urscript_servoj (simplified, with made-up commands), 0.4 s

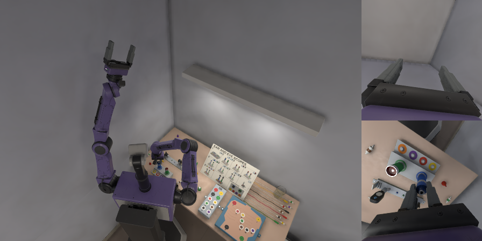R joints 121 -2 49 96 -39 -60 79, 424 42 121, 0 0 -100, -19 98 0, 26. L joints 164 5 79 26 63 3 -17, 339 89 1160, 36 -32 88, 69 -54 -48, 94. Torso joints 744. Base. Camera -432 -293 1577, 67 12 -73, 16 -99 -1
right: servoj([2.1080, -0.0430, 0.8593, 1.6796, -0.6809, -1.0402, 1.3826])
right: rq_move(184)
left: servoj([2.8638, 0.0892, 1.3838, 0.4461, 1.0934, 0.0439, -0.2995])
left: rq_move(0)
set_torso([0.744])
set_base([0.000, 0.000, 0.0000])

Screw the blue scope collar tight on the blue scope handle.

right: servoj([2.2290, -0.1801, 0.7205, 1.6737, -0.4560, -0.8842, 2.0302])
right: rq_move(254)
left: servoj([2.8710, 0.0796, 1.3318, 0.4324, 1.1422, 0.0275, -0.2899])
set_base([0.000, 0.000, 0.0005])
